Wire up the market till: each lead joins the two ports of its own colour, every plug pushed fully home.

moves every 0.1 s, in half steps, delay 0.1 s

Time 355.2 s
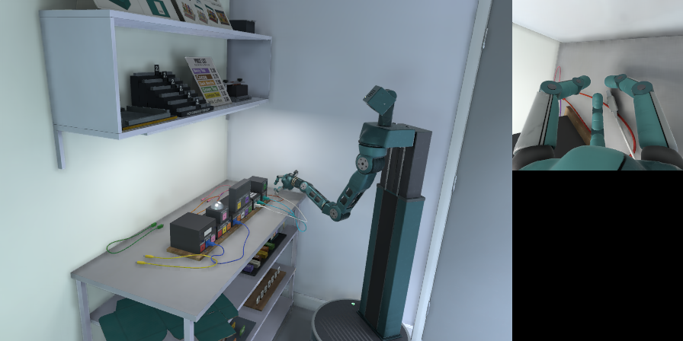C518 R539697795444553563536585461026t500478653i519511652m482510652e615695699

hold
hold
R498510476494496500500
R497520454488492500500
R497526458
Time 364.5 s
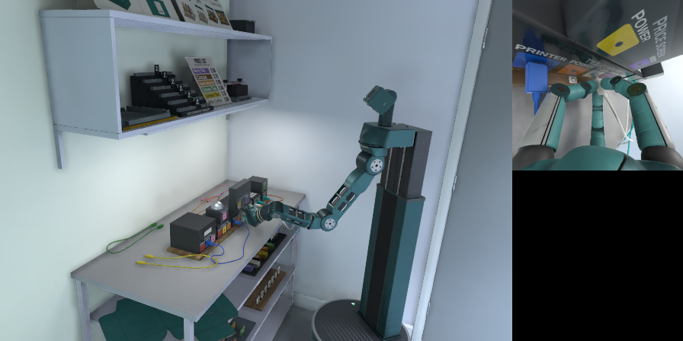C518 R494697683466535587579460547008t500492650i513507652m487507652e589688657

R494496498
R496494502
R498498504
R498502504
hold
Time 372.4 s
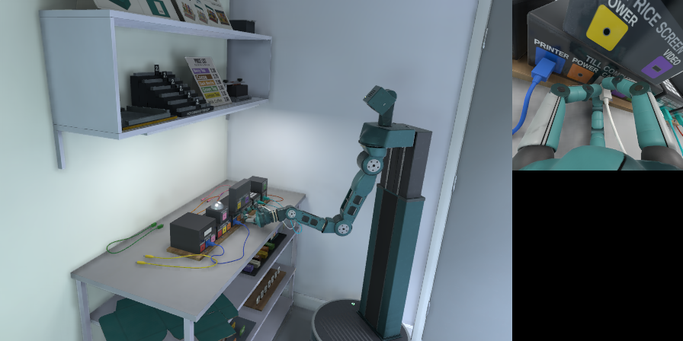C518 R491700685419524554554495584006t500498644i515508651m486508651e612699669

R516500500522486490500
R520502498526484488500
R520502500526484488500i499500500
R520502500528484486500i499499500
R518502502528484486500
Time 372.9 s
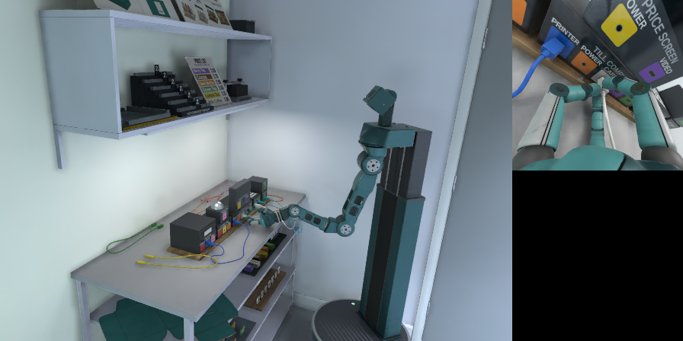C518 R495700684414521547541472587008t500497644i515509650m486508651e615700670

R518502502528484488500
R518502502524484488500m501499500
R512502500514490492500t500496502i500500501m500500501
Rt500489506i501501501m498501501
Rt500485507i502501501m498501501
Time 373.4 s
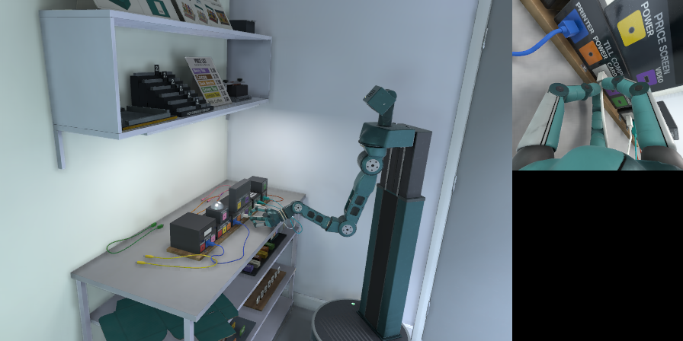C518 R499701684411520540527451583008t500495645i514508651m486508651e618701671

Rt500491506i500500501m500500501
Rt500499503i498499501m502499501
hold
Rt500505500i496498500m504498500
Rt500505500i496498500m504498500
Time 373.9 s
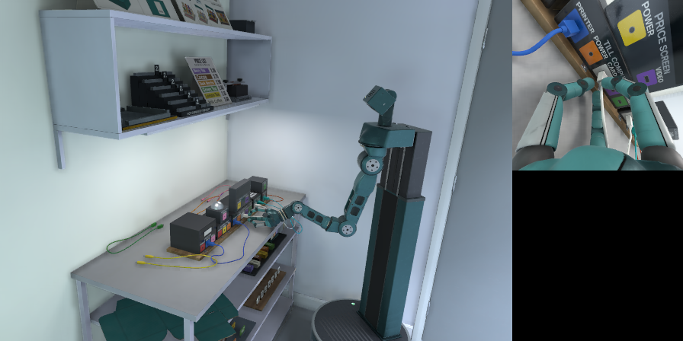C518 R499701684411520540527451583012t500486652i513508652m487507652e618701671

Rt500505500i496498500m504498500
Rt500505500i496497500m504498500
Rt500505500i500500499m504498500
Rt500505500i501501500m504498500
Rt500505500m505497500
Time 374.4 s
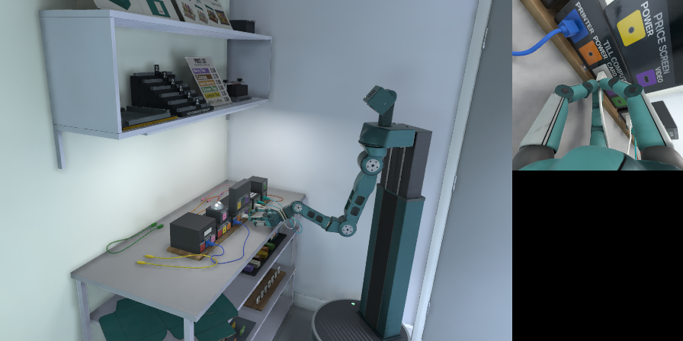C518 R500701684411520540527451583003t500493653i511506653m491505653e618701671

Rt500506499m506497499
Rt500504498i495497498m506497497
Rt500507496i491495496m510494494
Ri491495496
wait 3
R498498502502500502500
R496494502504500504500
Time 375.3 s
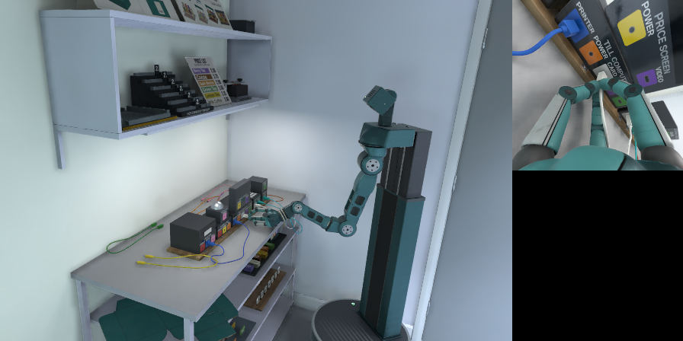C518 R500701684411520540527451583000t500496653i510506652m493504654e618701671

R496496502502500504500
hold
R496498502
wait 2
R492498504
R486500506
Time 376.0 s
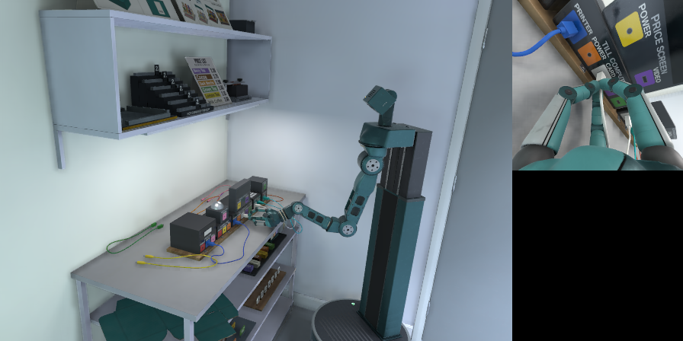C518 R499700684410518541528451583000t500496653i510506652m493504653e619701671

hold
hold
hold
R488500506t500508496i491495495m510494494
R486500504i490494495m512493493
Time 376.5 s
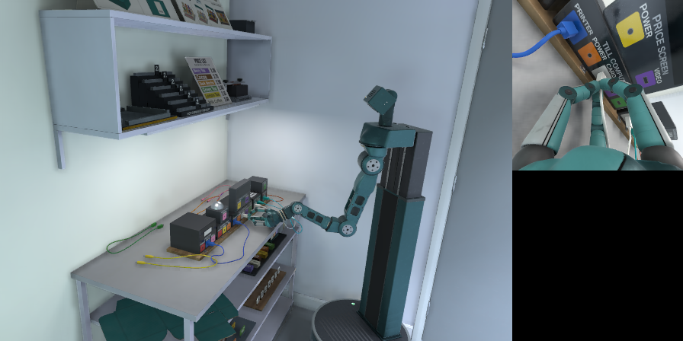C518 R499700684410518541528451583000t500496653i510506652m493504653e618701671

R486500504t500509495i489494494m513493492
R488500506t500510495i488493494m514492492
Ri487493493m515492491
Rt500511494i486492492m516491490
hold
R494500504t500504496i491495494m509495493
R498500500t500491499i502501498m497502497
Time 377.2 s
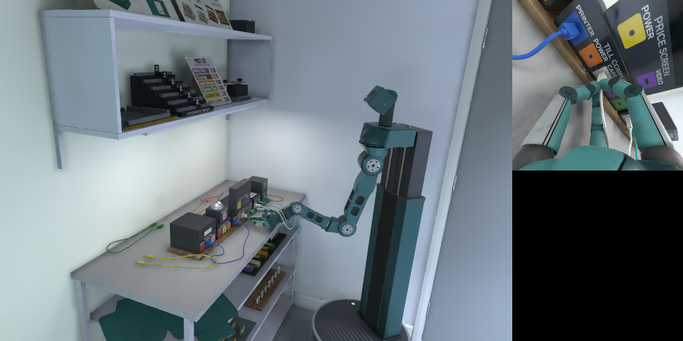C518 R498701684410518541528451583000t500497652i510506652m493504653e618701671

R498498500500500498500t500482500i509505500m488507499
R502498498498500494500t500482501i510506501m487507500
R508498496496500490500
R512498492494500490500i504502501m495503501
R522496488494500490500m499501500
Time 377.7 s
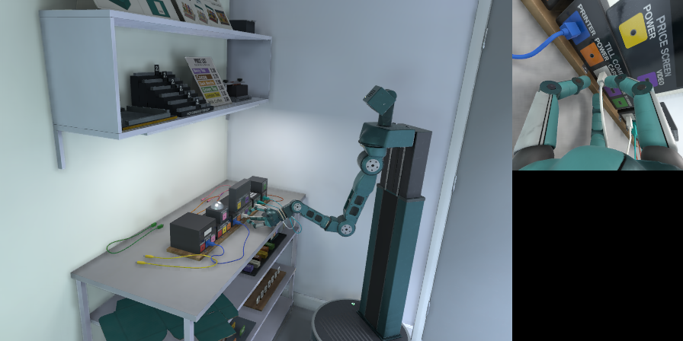C518 R499700684411523540525451583027t500478652i519511652m481511652e617701671

R534496485496500492500
R552492477500500498500
R567484469502500504500
R569462469504500508500
R558444475506500510500
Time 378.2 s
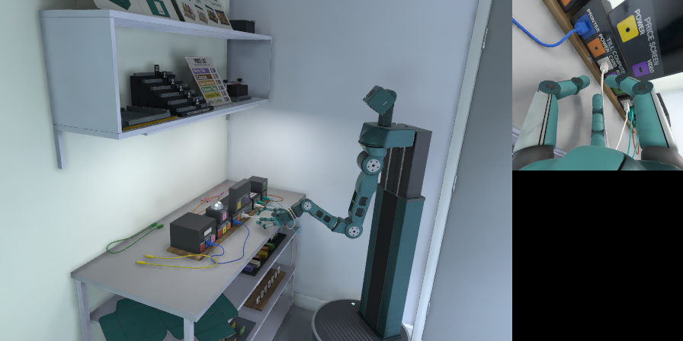C518 R514696677412524540525451584028t500477652i520511653m481511652e628703669

R534460485504500508500
hold
hold
hold
R500498500
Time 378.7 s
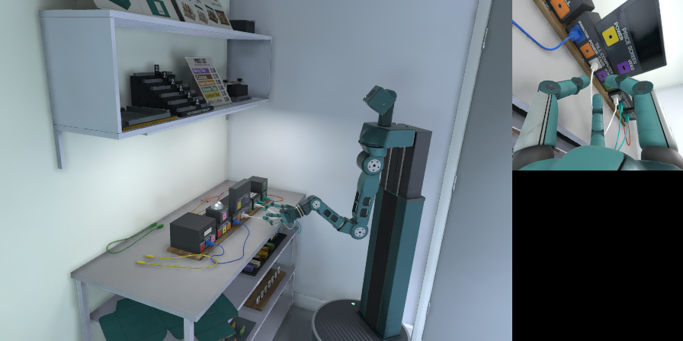C518 R519691675411521540526451583028t500477652i520511653m481511652e632703669

R500490500e500490500
R500476500e500476500
R500462500e498464500
R500450500e494460500
R500452500e496458500
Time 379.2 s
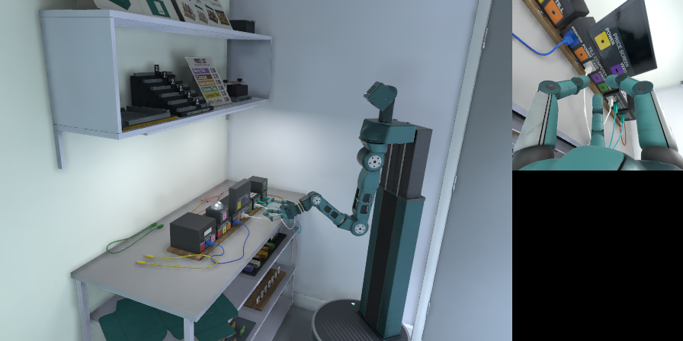C518 R519684675411521540526451583028t500477652i520511653m481511652e631698669

R500458500e498458500
R500460500e500458500
R500460500e500460500
R500468500e504460500
R500482500e508468500
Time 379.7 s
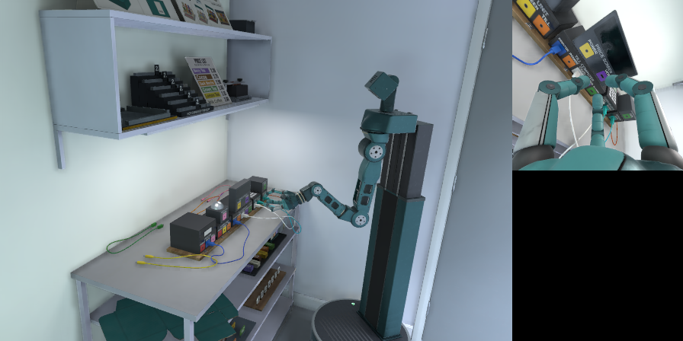C518 R519672675411521540526451583028t500477652i520511653m481511652e631687669

hold
hold
R500498500
hold
Ri499500500
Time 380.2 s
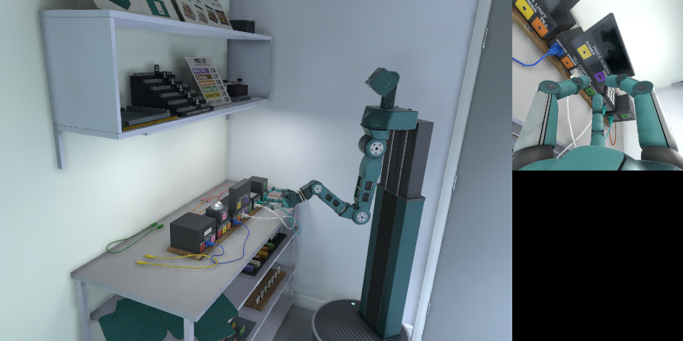C518 R519671675411521540526451583028t500477652i520511653m481511652e632683669

R516504490494506496500t500502500i497498499m502499500
R540512475486514488500t500507497i490494495m509495496
R557516463480518482500t500502499i496498498m503498499
R559518461480518482500t500498501i503502501m498501501
R559518461480518482500
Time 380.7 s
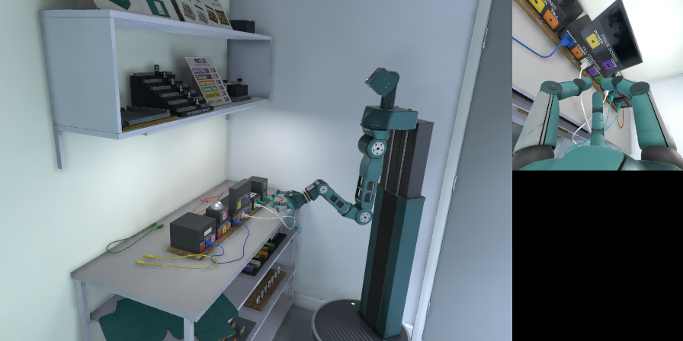C518 R528674669418534546530458585017t500481651i514508650m485508650e634683669

R559518461480520482500
R559518463480520482500
R559518461478520482500
R559520461478520482500
R559520461480520482500
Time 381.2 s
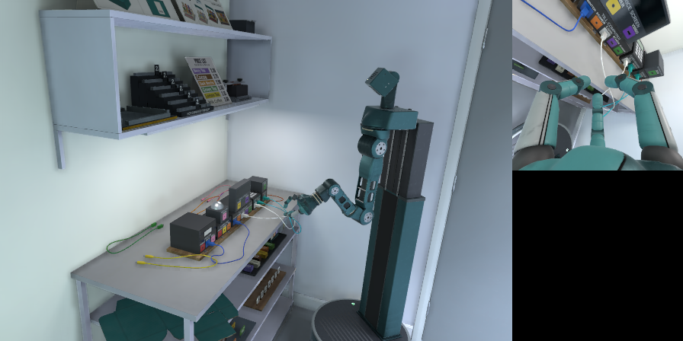C518 R545679658435556551540468586027t500478652i519511652m481511652e635683668

R559518461480522482500
R559518459480522482500
R559520459480520482500
R559520461480520482500
R542514471486516486500
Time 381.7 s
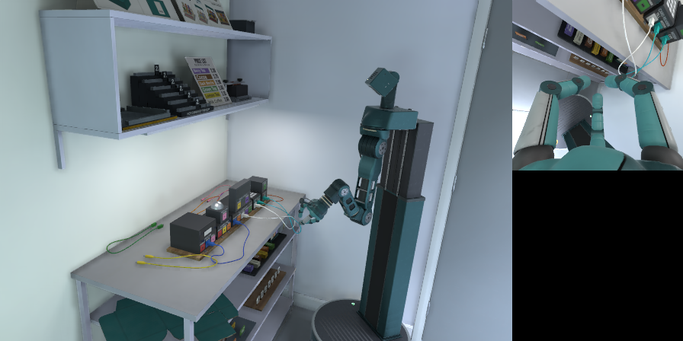C518 R562685647456575550552476582027t500478652i519511652m481511652e633683666

R518504488494508492500
hold
hold
hold
R500500500 B500500505
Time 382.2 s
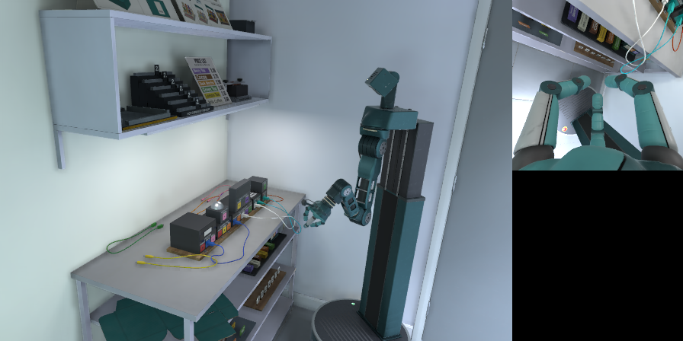C518 R566687645462579549555477580027t500478652i519511652m481511652e632683664

B500500516
B500500531
R500500498 B500500545
B500500556
B500500565
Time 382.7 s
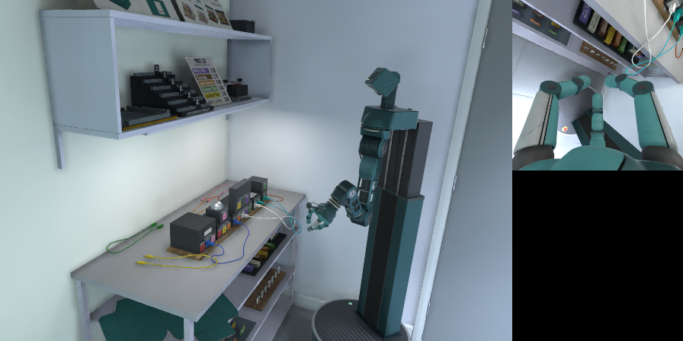C518 R570687635457579544546477586027t500478652i519511652m481511652e633683662

B500500570
B500500571
B500500570
B500500565
B500500556
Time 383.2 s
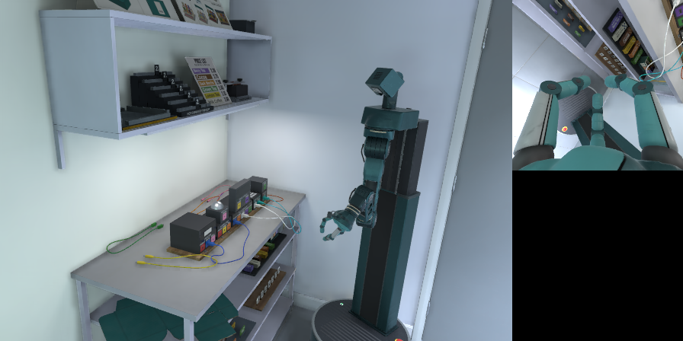C518 R584687614447579532522477595027t500478652i519511652m481511652e637683656

R500500500 B500500545
B500500531
B500500516
R498500502 B503500504
B510500500
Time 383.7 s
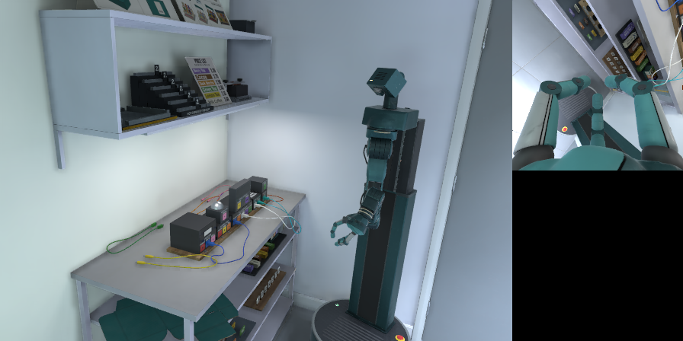C518 R592687605444579525510477597027t500478652i519511652m481511652e640683654

B520500499
R496502496500500500500 B530500499
B539500500
B548500500
B555500500
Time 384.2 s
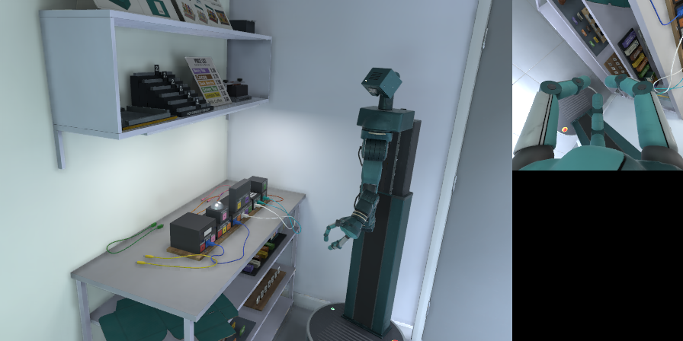C518 R580687592443579524510477597027t500478652i519511652m481511652e628683641

B560500500
B563500500
B566500500
B567500500
B566500500
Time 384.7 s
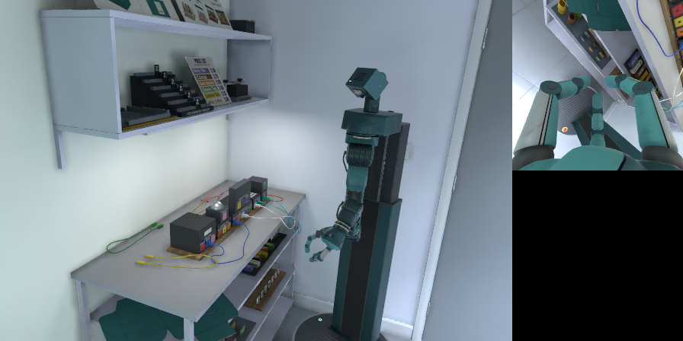C518 R555687566444579525510477597027t500478652i519511652m481511652e604683615

B563500500
B559500500
B552500500
B545500500
B537500500
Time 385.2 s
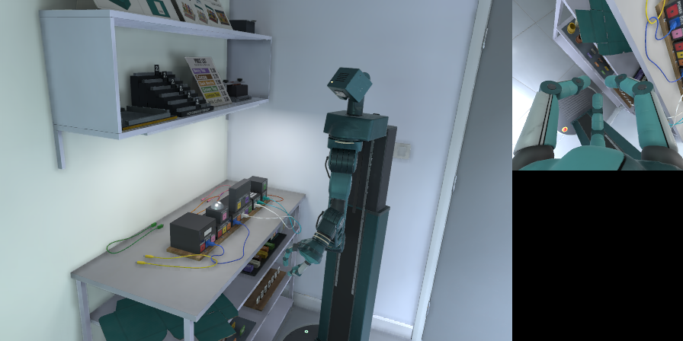C518 R534687543444579525510477597027t500478652i519511652m481511652e583683592

B528500500
B518500500
hold
B501500496
B499500489
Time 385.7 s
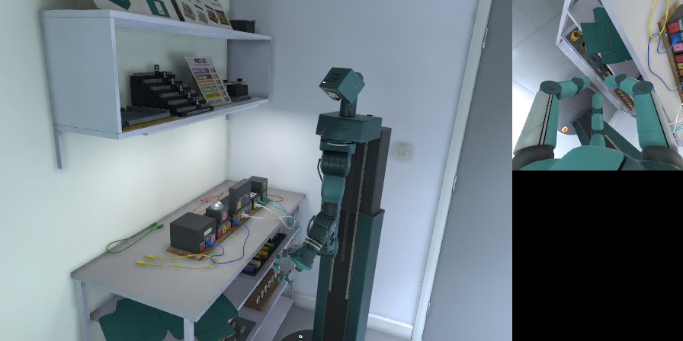C518 R528687537444579525510477597027t500478652i519511652m481511652e577683586

B500500481
B500500473
B500500464
B500500457
B500500451
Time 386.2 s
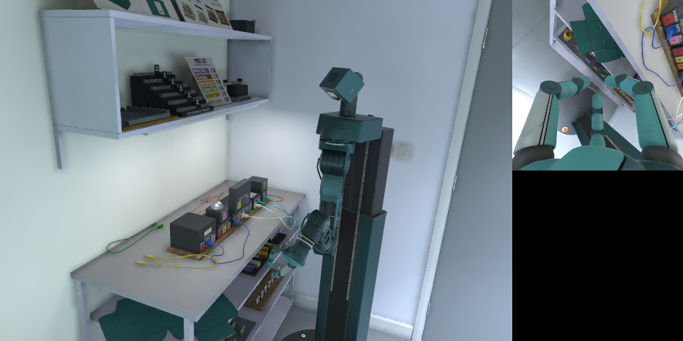C518 R522687544446579530519477595027t500478652i519511652m481511652e575683587

B500500445
R500500502 B500500439
B500500434
B500500429
B500500425
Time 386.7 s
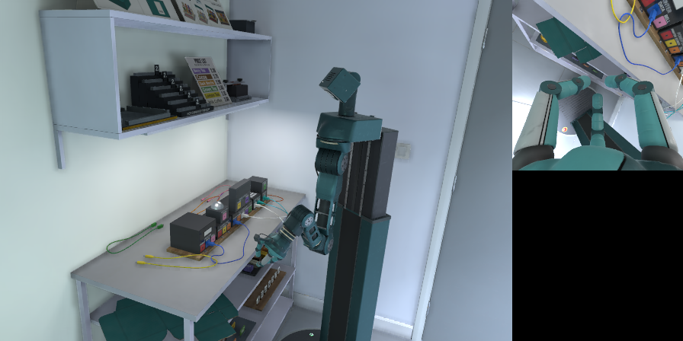C518 R508687565456579543543477587027t500478652i519511652m481511652e571683593

B500500423
B500500421
R498500500 B500500419
B500500418
B500500418
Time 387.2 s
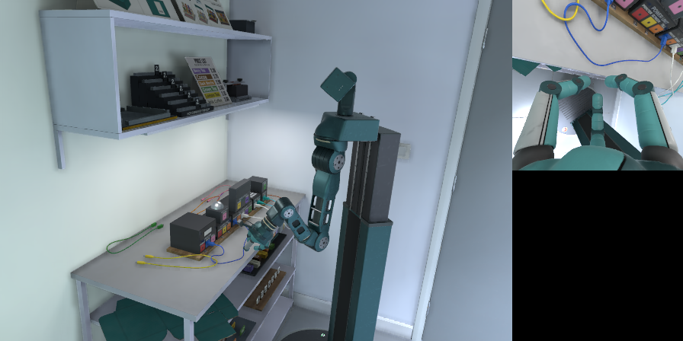C518 R500687589469579553565477572027t500478652i519511652m481511652e568683599

B500500420
B500500421
B500500424
B500500428
B500500432
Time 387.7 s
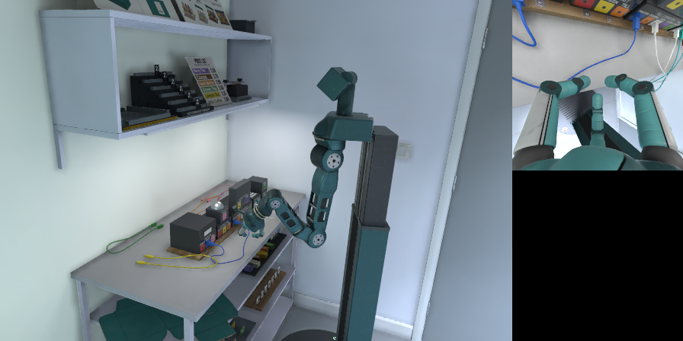C518 R498687618486579560584477550027t500478652i519511652m481511652e566683607

B500500437
B500500443
B500500449
B500500456
R500500498 B500500463
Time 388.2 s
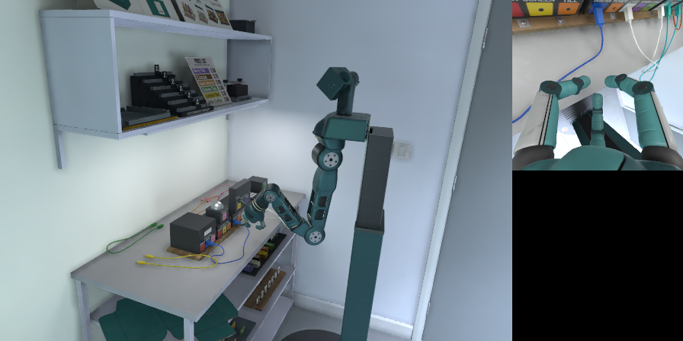C518 R504687640501579562593477528027t500478652i519511652m481511652e567683614

B500500470
B500500478
B500500486
R500500498
B508500499
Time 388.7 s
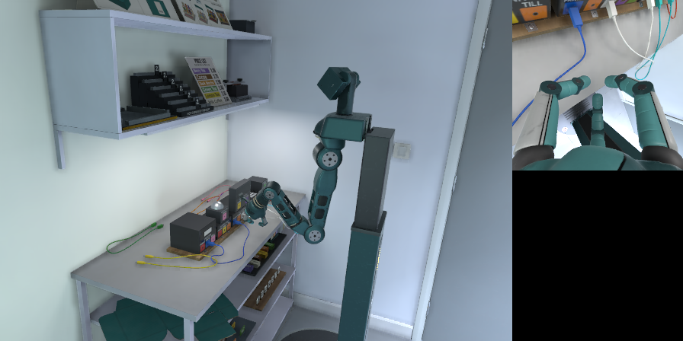C518 R506687646505579561595477521027t500478652i519511652m481511652e567683616

B522500501
B533500501
B533500501
B522500501
hold
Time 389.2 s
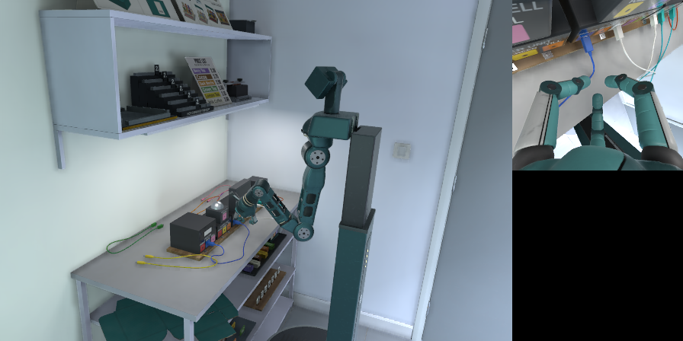C518 R493687652506579561595476522027t500478652i519511652m481511652e557683620

hold
hold
hold
hold
hold
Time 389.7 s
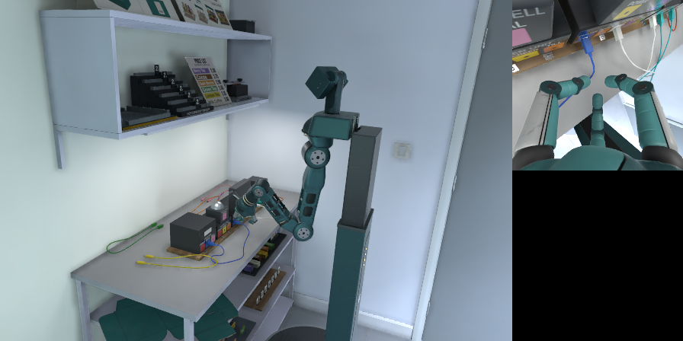C518 R494687651505579561595477522027t500478652i519511652m481511652e555683621

hold
hold
hold
hold
R480462508500510510500
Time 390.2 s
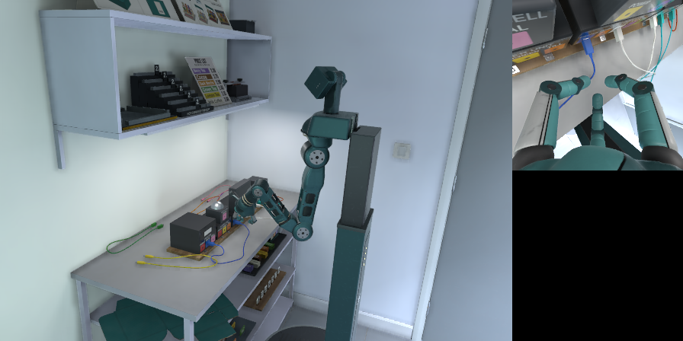C518 R494687651505579561595477522027t500478652i519511652m481511652e555683621

R464420515502520518500
R456408519500522522500
R450414523498522522500
R436426529496522520500
R425440535494522516500
